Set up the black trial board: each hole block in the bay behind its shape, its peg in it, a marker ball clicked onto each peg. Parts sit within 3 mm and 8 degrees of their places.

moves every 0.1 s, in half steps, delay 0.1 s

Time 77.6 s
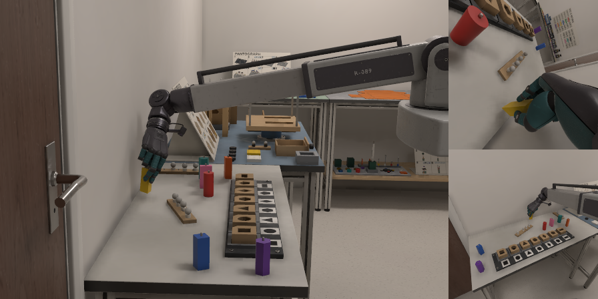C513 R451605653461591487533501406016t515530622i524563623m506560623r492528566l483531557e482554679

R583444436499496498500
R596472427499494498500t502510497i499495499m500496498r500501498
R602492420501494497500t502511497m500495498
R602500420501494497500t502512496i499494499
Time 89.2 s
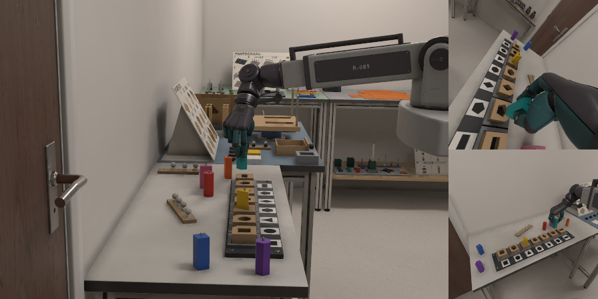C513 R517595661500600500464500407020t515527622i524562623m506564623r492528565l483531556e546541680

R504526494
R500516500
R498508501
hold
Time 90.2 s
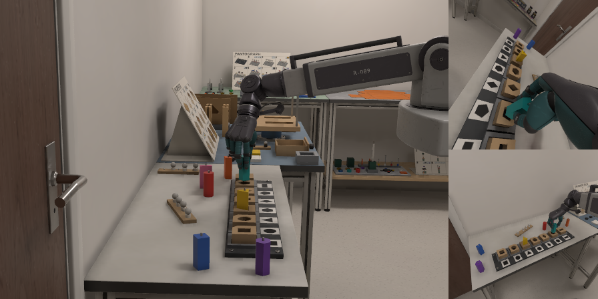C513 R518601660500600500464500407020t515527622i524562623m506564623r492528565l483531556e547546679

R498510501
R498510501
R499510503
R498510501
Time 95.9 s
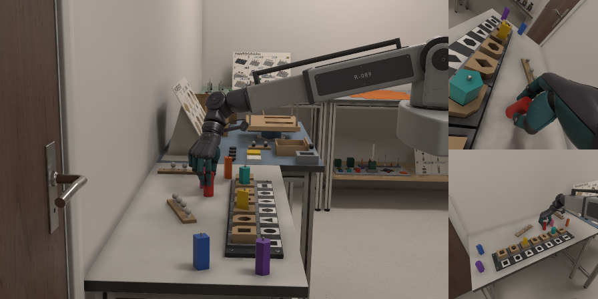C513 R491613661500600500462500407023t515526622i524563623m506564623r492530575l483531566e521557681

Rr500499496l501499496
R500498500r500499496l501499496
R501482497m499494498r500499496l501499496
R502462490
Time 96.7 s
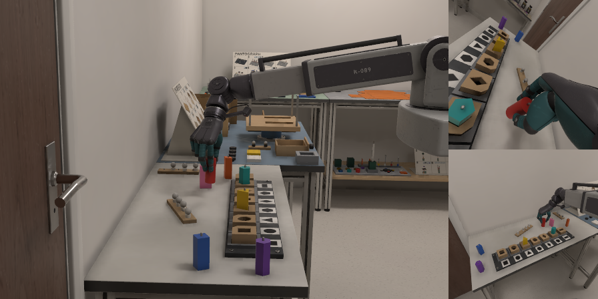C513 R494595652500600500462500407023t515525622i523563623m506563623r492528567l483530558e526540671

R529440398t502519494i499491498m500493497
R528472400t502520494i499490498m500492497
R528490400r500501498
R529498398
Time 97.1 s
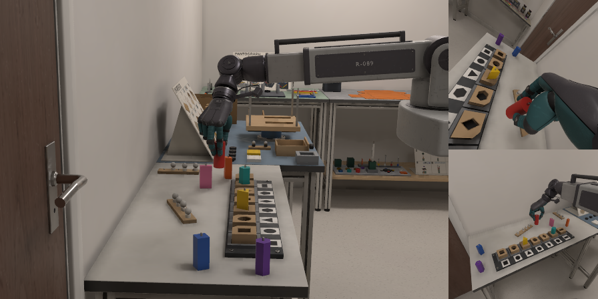C513 R502584627500600501462501407022t514525622i524562623m506563623r492529564l483531556e533532652

R529500398
R528500400
R530504399
R530510399
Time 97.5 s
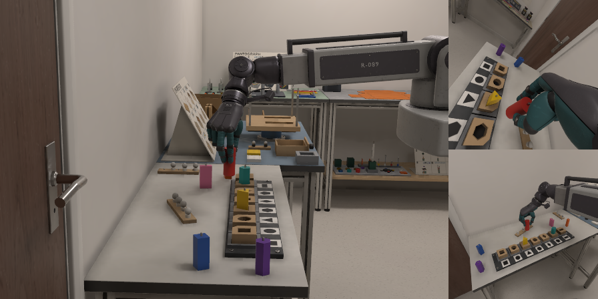C513 R508584604500600501462501407022t514525622i524562623m506563623r492529564l483531556e540532633

R527526403
R524542411
R518552436
R511556459
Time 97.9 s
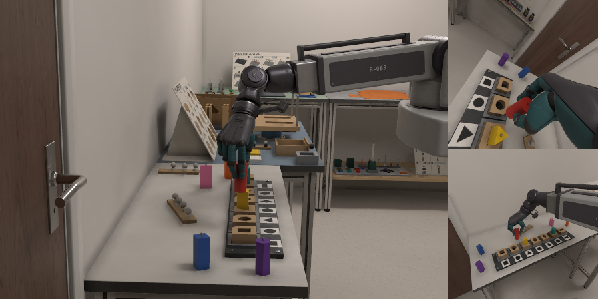C513 R514593585500600501462501407022t514525622i524562623m506563623r492529564l483531556e544539618

R505544482
R501526497
R499512503
R499506503
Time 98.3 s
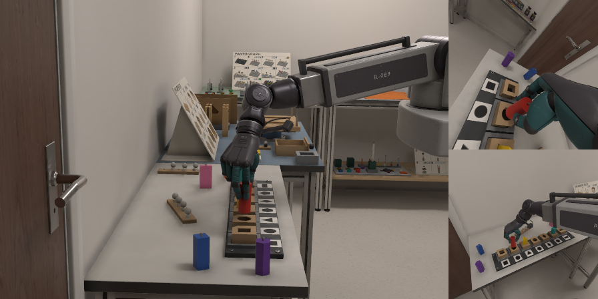C513 R515599583500600500462500407022t514525622i524562623m506563623r492529564l483531556e545545616

hold
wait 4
R497500504
hold
hold
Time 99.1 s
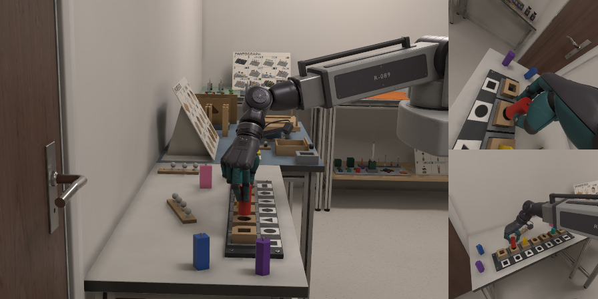C513 R514600583500600500462500407022t514525622i524562623m506563623r492529564l483531556e545545617

hold
hold
R496504502500500496500
R495510503501500493500
R496512502
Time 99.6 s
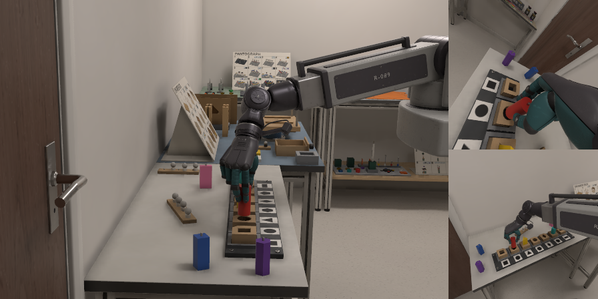C513 R514601583503600500462501407022t514525622i524562623m506563623r492529564l483531556e543546616

R498510501
R499510503
R499510503
R499510503
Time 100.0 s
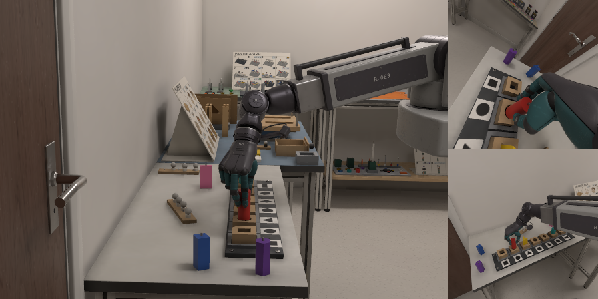C513 R514604583503600501462502407022t514525622i524562623m506563623r492529564l483531556e543548616

R498510501
R498510501
R499510503
R499510503
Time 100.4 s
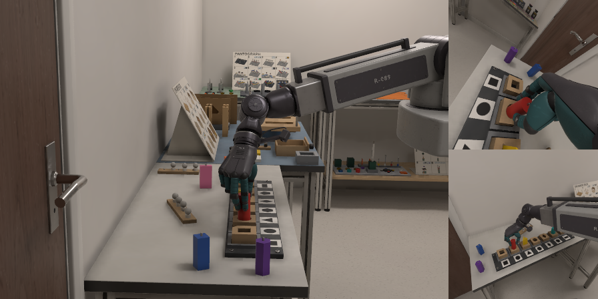C513 R514606583503600501462502407022t514525622i524562623m506563623r492529564l483531556e543550616

R499510503
R499510503
R499510503
R498510501
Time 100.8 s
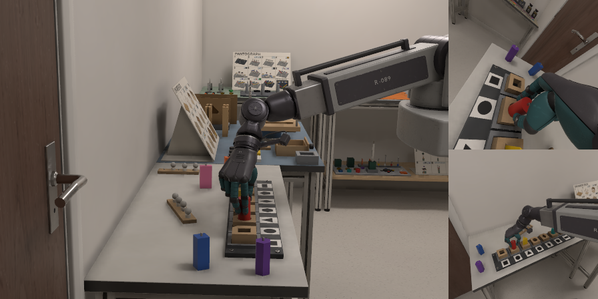C513 R514608583503600500462502407022t514525622i524562623m506563623r492529564l483531556e543552616

R498506501
R499502503
hold
hold
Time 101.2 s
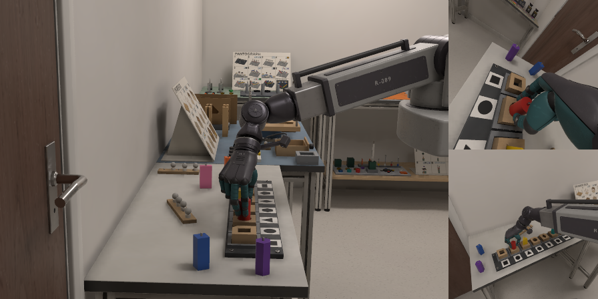C513 R514609583503600500462502407025t515524622i524563623m506564623r492529564l483531557e543552616

Rt502510498i499495499m500496499
Rt501500500i499500500m500501500r500499500
Rt500499500i500501500r500499500
R499500503m500501500r500500499
Rt500499500i500501500m500501500r500501500
R496496502i500501500m500501500
R496480502t500495499i500507500m500505499l500500501
R499460503t500493500i500512500m500510500r499500506l499501504
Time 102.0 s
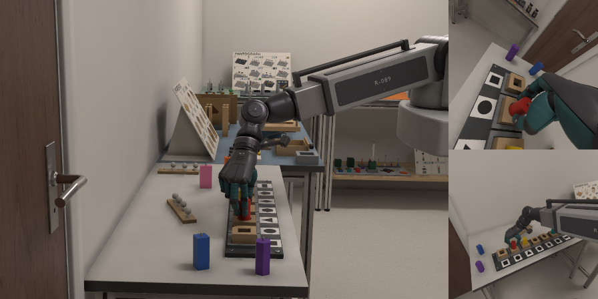C513 R514607583503600501462502407029t514522622i524566623m506566623r493529565l483531557e542550616

R499440503t500495500i500510499r499501507l500500505
R497434499t501499500i500505499r499501505l500500509
R490456485498508501500t501502500r500502507l500501507
R481484465498518501500r500501503l500500504
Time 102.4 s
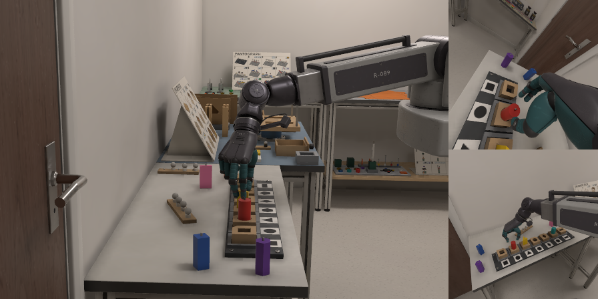C513 R513595581503600500460501408042t515518622i524576623m506575623r492530573l482531565e543541615

R464496435500530500500t500502500i500499500r500501503l500501502
R449498407501542502500r500500502l500501502
R443500390499550503500l500501502
R440500384500554504500r500500502l500500504
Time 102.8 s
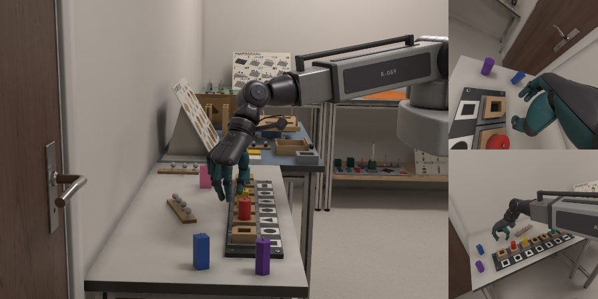C513 R504595563503600500435502424040t515520622i524575623m506575623r492531577l482533568e540541597

R440500384500554504500
R445500389498550505500l500500501
R455498411498540505500l500500501
R468500438499530503500
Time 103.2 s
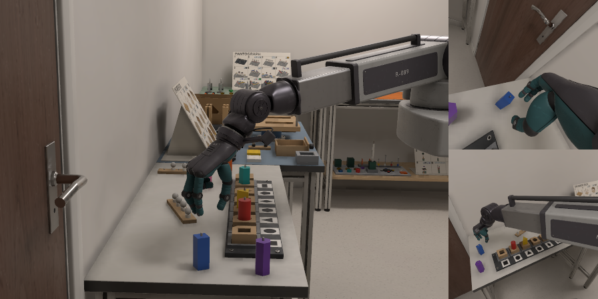C513 R492595540501600500412501452040t515520622i524575623m506575623r492531578l482532570e535541570

R483508468499516503500
R493514490499506503500
R498518501
R499518503500500500500
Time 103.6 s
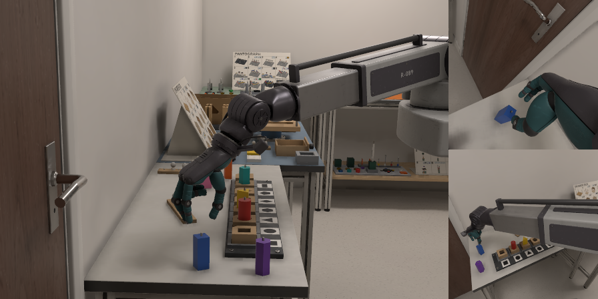C513 R490597535500600500409500460040t515520622i524575623m506575623r492531578l482532570e534544565

R499512503
hold
hold
hold
R499518503
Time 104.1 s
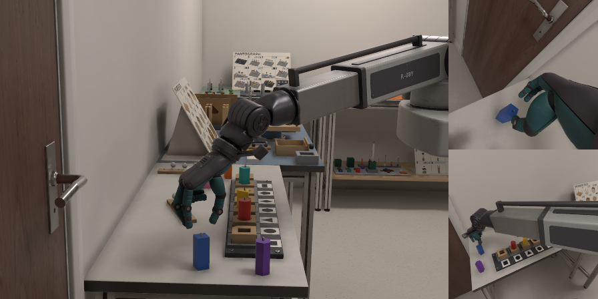C513 R490599535500600500409500459040t515520622i524575623m506575623r492531578l482532570e534545565

R501538502
R500548500
R501550502t500501500i500499500m500498500
R499542503t500505500i500496500m500495500
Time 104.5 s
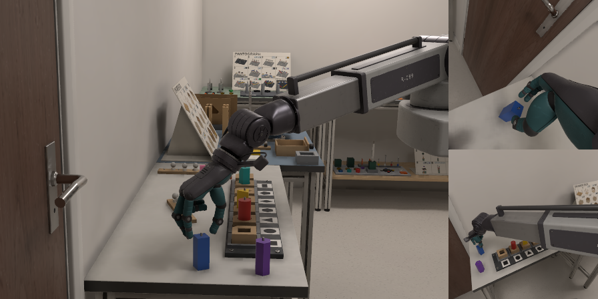C513 R490607535500600500409500459040t515520622i524575623m506575623r492531578l482532570e534553565

R499530503m500495500
R498516501t500504500i500496500m500495500
Rt500504500i500496500m500495500
R501502502t500504500i500496500m500495500
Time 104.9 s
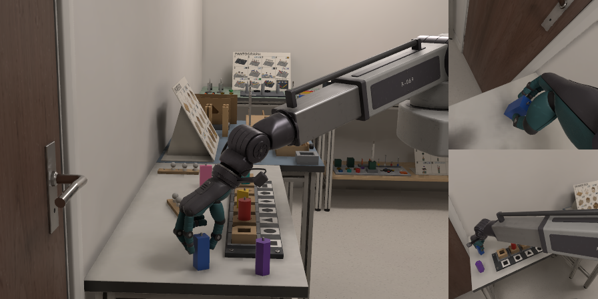C513 R490613535500600500409500459029t515525622i524569623m506568623r492531578l482532570e534557564

Rt500504500i500496500m500495500
Rt500504500i500496500m500495500
Rt500499500i500496500m500500499
Rt500502499i499499500m500498499
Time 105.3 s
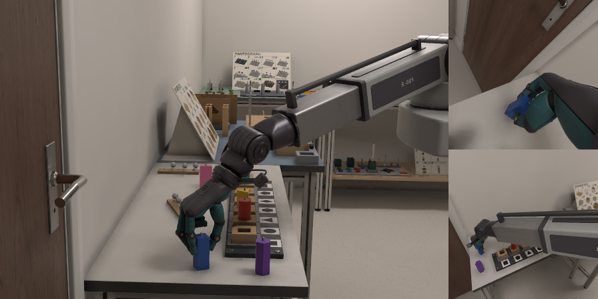C513 R490613535500600500409500459023t515527622i524566623m506565624r492531578l482532570e534557565

Rt500509497i499498499m500495498r500500498l501500499
Rt501517495i499495499m500492498r500499496l501499497
Rt502520494i499492498m500490497l502499496
Rt502518494i499491498r500499496l502499496
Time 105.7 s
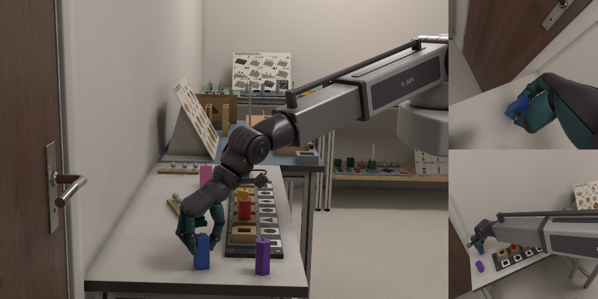C513 R490613535500600500409500459021t515529622i524565623m506565623r492531575l482531568e534557565

Rm499489496r500499496l502500496
R499496503r500499496l501499496
R501480506500502500500r500499496l501499496
R506458513500506500500r500499496l501499496
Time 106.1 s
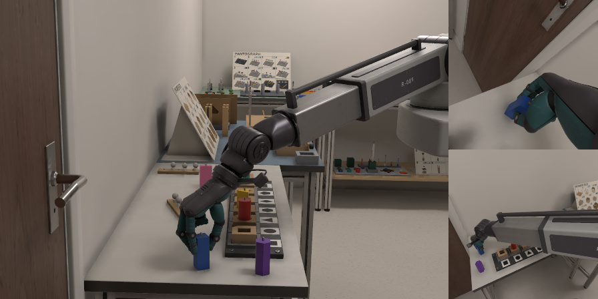C513 R490612536500600500409500460021t515529622i524565623m506564623r492530572l484530563e534556565

R525434534500516500500r500499496
R547422562500526500500r500499496
R567442585499534498500t501518494r500499496l500501499
R577472596499540498500
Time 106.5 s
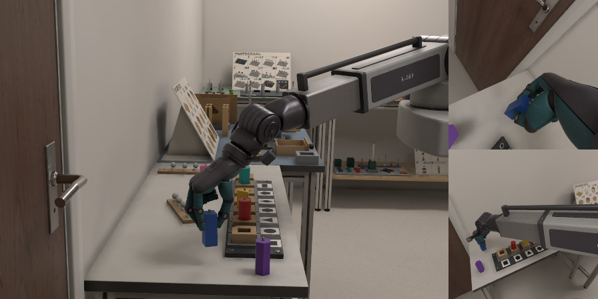C513 R498598545500600500404500474021t515529622i524565623m506564623r492528568l484530559e546544573

R569490589502540499500
R557498573502532499500r500500497l500501499
R535502545502520499500
R515506522
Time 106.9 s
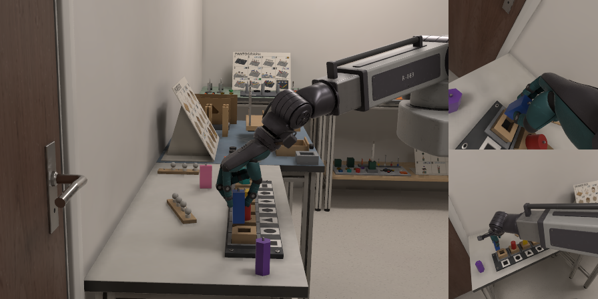C513 R513596563500600499400500500021t515529622i524565623m506564623r492528565l483531557e560542582

R502512508502502499500
R498514505r499501498
R499512503
R498506501
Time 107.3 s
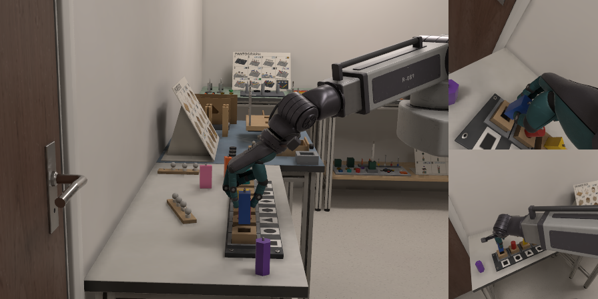C513 R513599564500600500400500501021t515529622i524565623m506564623r492528564l483531557e561544582

R498502501
hold
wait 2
R497504504
R497508504
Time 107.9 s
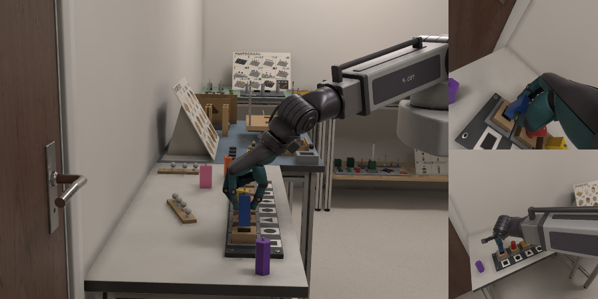C513 R513600564500600500400500501021t515529622i524565623m506564623r492529564l483531557e560545582

R499508503
R499508503
R499510503
R498510501
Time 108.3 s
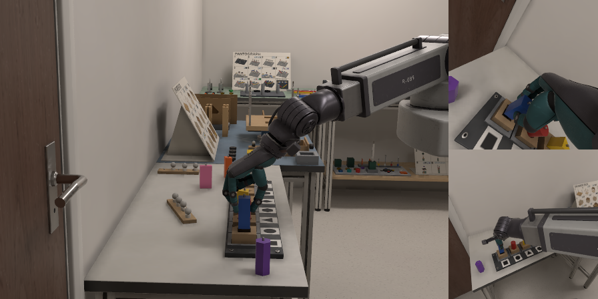C513 R513602564500600500400500501021t515529622i524565623m506564623r492529564l483531557e560547582

R498510501
R498510501
R499510503
R499510503
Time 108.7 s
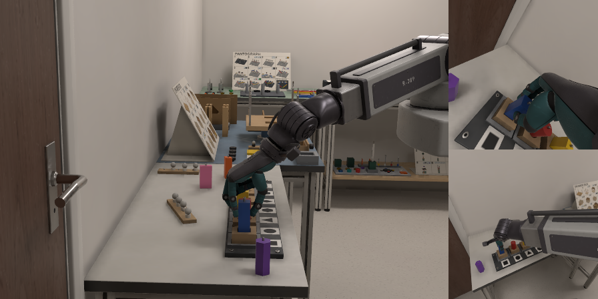C513 R513604564500600500400500501021t515529622i524565623m506564623r492529564l483531557e560549582

R499510503
R498510501
R498508501
R498508501
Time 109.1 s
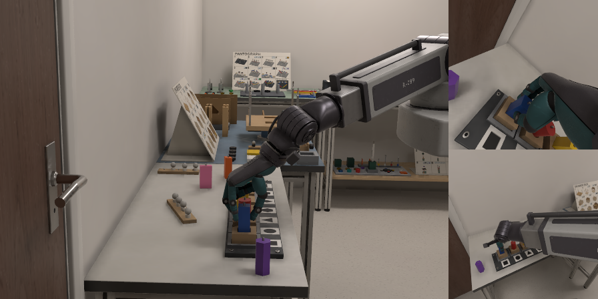C513 R513606564500600500400500501021t515529622i524565623m506564623r492529564l483531557e560550582

R499510503
R499510503
R499508503
R498508501
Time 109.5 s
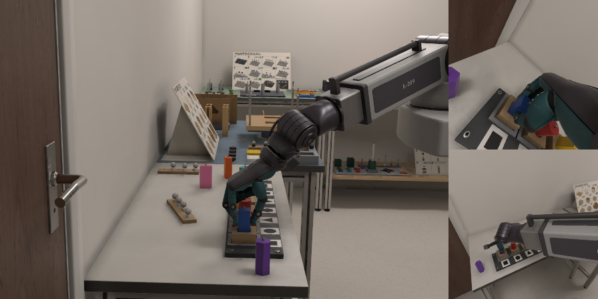C513 R513608564500600500400500501021t515529622i524565623m506564623r492529564l483531557e560552582

R498506501
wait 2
Rt500509498i499496499m500494498r500500499
R497502504t500501500i500501500m500501500r500500499l501500500
Rt500499500r499500500l499500500
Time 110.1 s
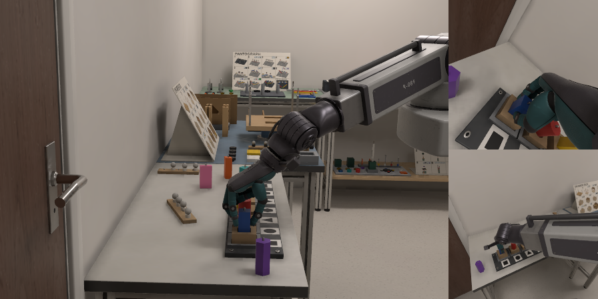C513 R513609564500600500400500501022t515527622i524565623m506564623r492529564l483531557e560552582

Ri500501500m500501500r499500500l499500500
Rt500499500i500501500m500501500r500501500l500500501
R498496501i500501500m500501500r501500500l501500500
R498478501t500496500i500505500m500505500r500500501l501500501
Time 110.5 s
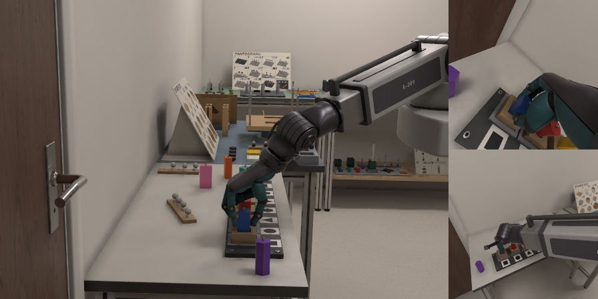C513 R513608564500600500400500501026t515526622i524567623m506566623r492529565l482531557e560552582

R499458503t500495500i500506500m500507500r500501504l500500502
R499436503r499501506l500500505
R497426499t500501500i500501500m500501500l500501510
R495446485t500498500i500502500m500502500r500502508l500501507
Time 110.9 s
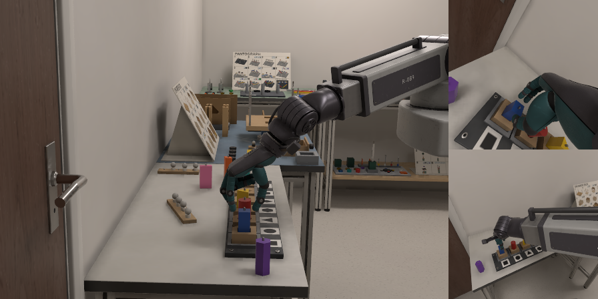C513 R513594563500600500400500501035t515522622i524572623m506572623r491530571l482531563e560542582

R490474465t500497500i500504500m500504500r500501507l500501508
R482492433l500500505
R476498407l500501504
R473500402500502500500r500500501
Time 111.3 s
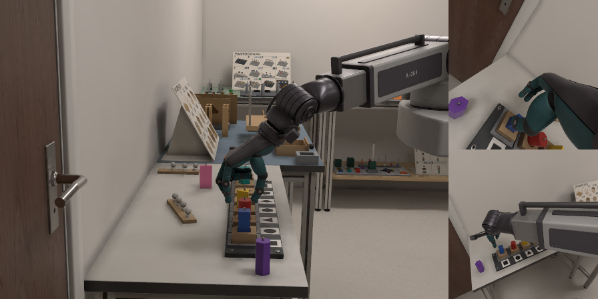C513 R510593550500600501400500501042t515519622i524576623m506576623r491531577l482532569e556539569

R477500411
R485500441
R491500471
R496500491
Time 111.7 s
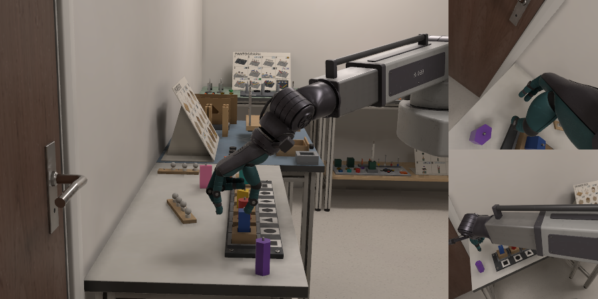C513 R506593536500600501400500502042t515519622i524576623m506576623r492531578l482533570e552540556

hold
hold
hold
B491503500
B478508500
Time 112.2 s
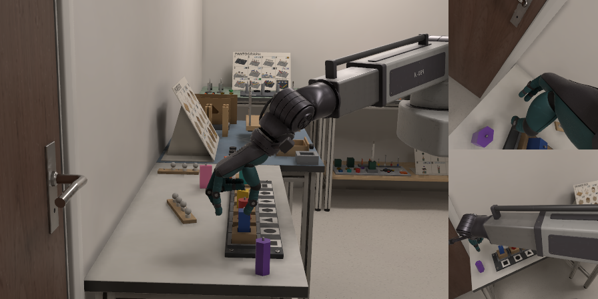C513 R507593536500600500400500502042t515519622i524576623m506576623r492531578l482533570e553540555

B468511499
B467512500
B475509500
hold
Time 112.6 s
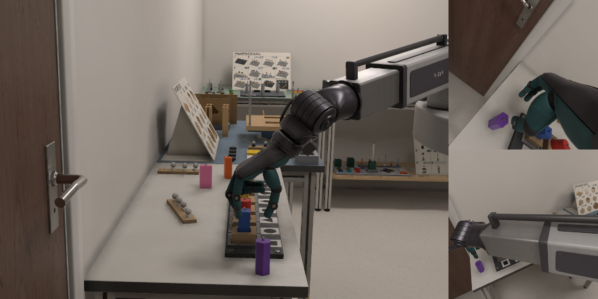C513 R521592530499600501400499502042t515519622i524576623m506576623r492531578l482533570e566540550

hold
R493502503
hold
hold
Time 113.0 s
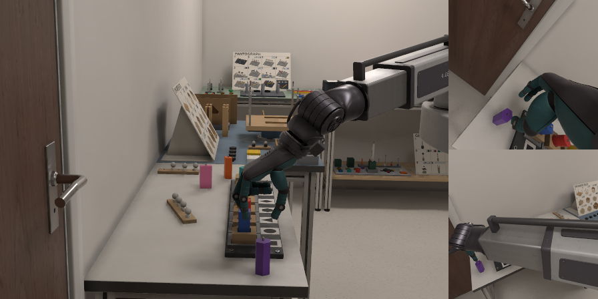C513 R520593530500600500400500502042t515519622i524576623m506576623r492531578l482533570e566540550

hold
hold
R499502503
R499512503
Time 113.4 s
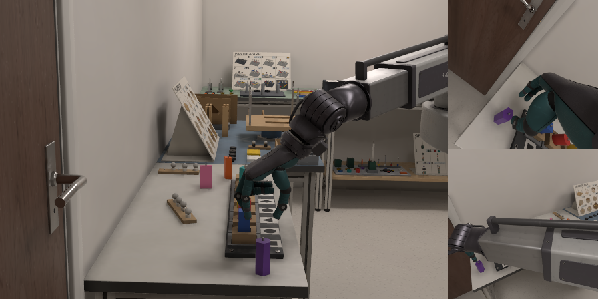C513 R521593530500600500400500502042t515519622i524576623m506576623r492531578l482533570e566540550

R499524503
R499528503
R499526503
R498516501
